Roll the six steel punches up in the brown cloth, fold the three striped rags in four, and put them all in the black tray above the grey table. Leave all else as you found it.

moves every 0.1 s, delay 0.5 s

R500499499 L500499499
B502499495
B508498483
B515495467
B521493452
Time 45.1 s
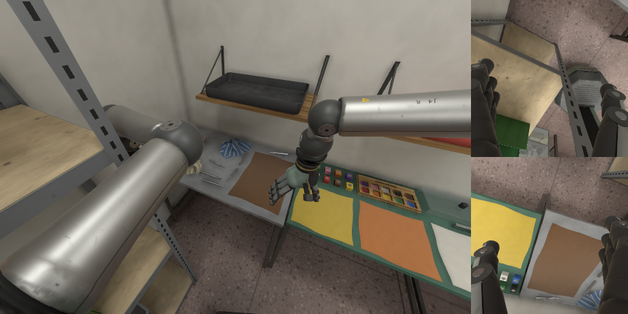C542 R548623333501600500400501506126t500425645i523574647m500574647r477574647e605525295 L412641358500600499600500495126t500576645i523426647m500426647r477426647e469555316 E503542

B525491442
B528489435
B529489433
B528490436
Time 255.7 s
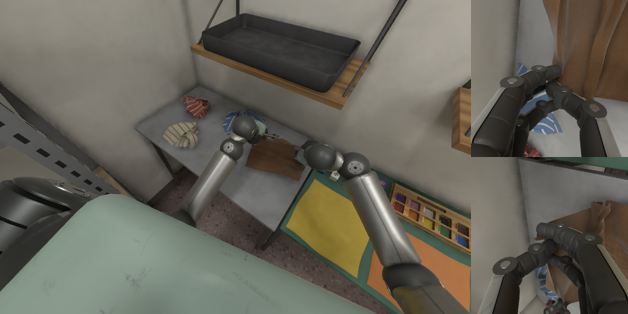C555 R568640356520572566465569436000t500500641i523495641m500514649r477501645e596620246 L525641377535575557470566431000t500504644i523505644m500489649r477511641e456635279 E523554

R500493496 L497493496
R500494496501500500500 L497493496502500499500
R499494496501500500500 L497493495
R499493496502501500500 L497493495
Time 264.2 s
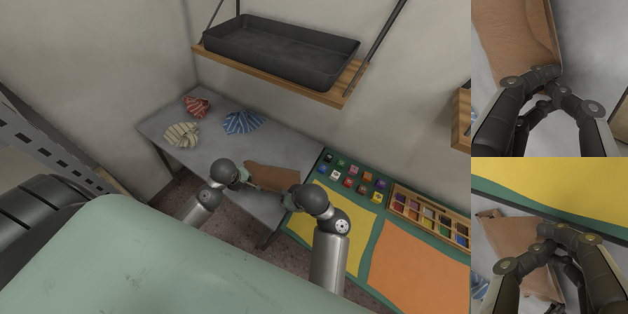C555 R550657313507591540465540415000t500500641i523495641m500514649r477501644e543638214 L506658329529590533453543423000t500502643i523504645m500488649r477511641e433638248 E523554

Rt500507495i500505502m500485493r500498498e514500497 Lt500488492i500502497m500515493r500494502
R501498500t500491501i500516504m500497496r500510501 L499499499t500505499i500488501m500502497r500486504
R500497499t500478504i500524505m500507498r500519502 L499498499t500519501i500481501m500491497r500474505
R500497499t500475504i500519503m500510498r500520502 L499497499t500523502i500476502m500489498r500471504
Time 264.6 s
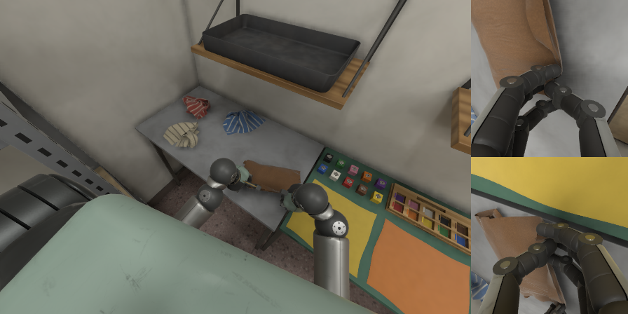C555 R550657313507591540465540415000t500500641i523495641m500514649r477501644e551639211 L506658329529590533453543423000t500502643i523504645m500488649r477511641e433638248 E523554

R500498499t500478504i500516503m500511500 Lt500521502i500481501m500488499
R500497499t500489501i500509501m500506500 L500497499t500511501i500489501m500494500r500487501
R499494499 L499494499
R499491500t500499500 L498490499t500501500
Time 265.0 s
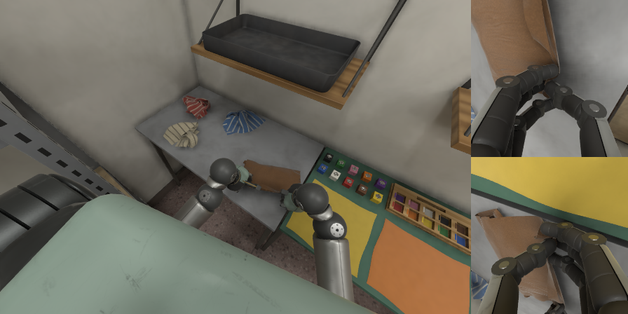C555 R550657313507591540465540415001t500494641i523507644m500513646r477509645e554639210 L506658329529590533453543423001t500506643i523495645m500487647r477500644e432638249 E523554

R499488500 L498488499
R500487500 L498488499
R500488500 L498488499
R500489499 L499488499
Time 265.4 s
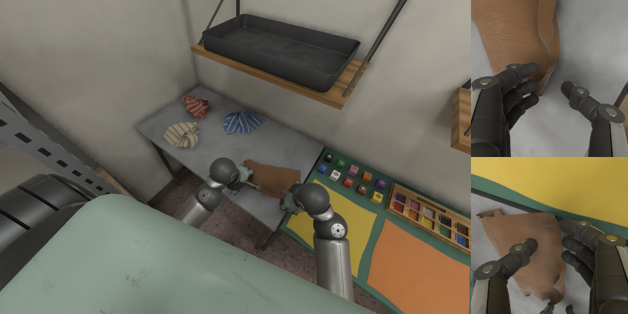C555 R550655313507591540465540415031t500475645i523522647m500523646r477523646e553639210 L506656329528590533453543423030t500525645i523478647m500477646r477478647e432638249 E523554

R500492499 L499491499
hold
hold
hold
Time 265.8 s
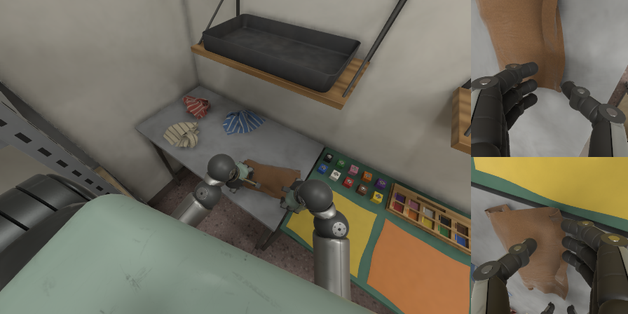C555 R550650313507591540465540415031t500475645i523523647m500523646r477523646e550639212 L505651329529590533453543423030t500525645i523477647m500477646r477477647e432638251 E523554

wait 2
R500499500
hold
R499500500
hold
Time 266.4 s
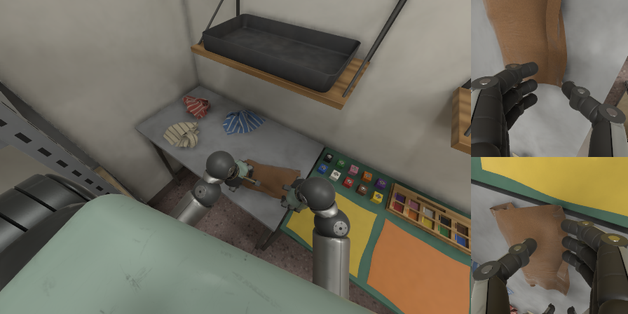C555 R550648314507591540465540415031t500475645i523523647m500523646r477523646e549639213 L505649329528590533453543423030t500525645i523477647m500477646r477477647e433638252 E523554

R500499499
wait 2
R500500499 L500500499
Re505495497 Le498494497
R500500499e508491496 Le498490495
Re508489495 Le499488493
Re509489495 Le500488492
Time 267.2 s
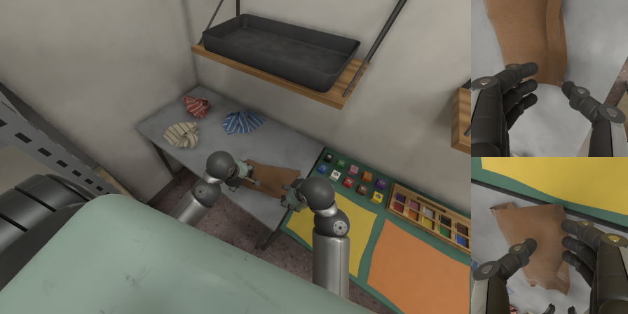C555 R550649314507591540465540415031t500475645i523523647m500523646r477523646e549639213 L505649329529590533453543423030t500525645i523477647m500477646r477477647e433638252 E523554

Re511486495 Le500485491
Re513484494 L500500499e500483490
Re515483494 Le501482489
Re516482495 Le502481489
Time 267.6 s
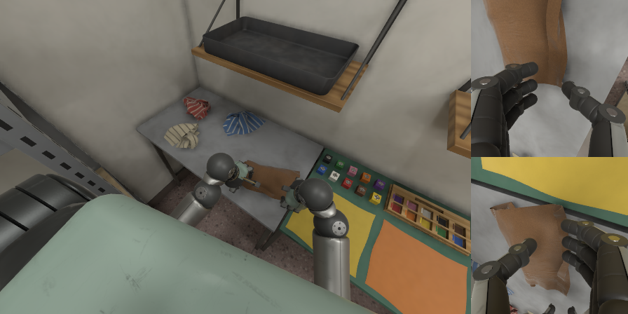C555 R550652314508591540465540415031t500475645i523523647m500523646r477523646e551639212 L505653329529590533453543423030t500525645i523477647m500477646r477477647e432638251 E523554

Re518479496 Le504479488
Re521477496 Le505478487
Re522477497 Le506478487
Re522477498 Le507478487
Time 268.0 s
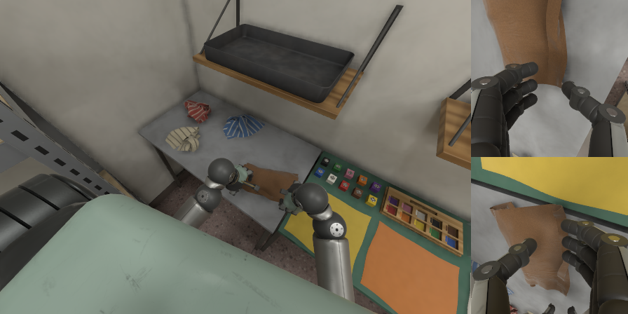C555 R550659314508591540465540415031t500475645i523523647m500523646r477523646e557639209 L505660329528590533453543423030t500525645i523477647m500477646r477477647e432637246 E523554

Re522476500 Le508478488
Re523474501 Le508478489
R500499499e524473503 Le508477490
Re524472504 Le508476490
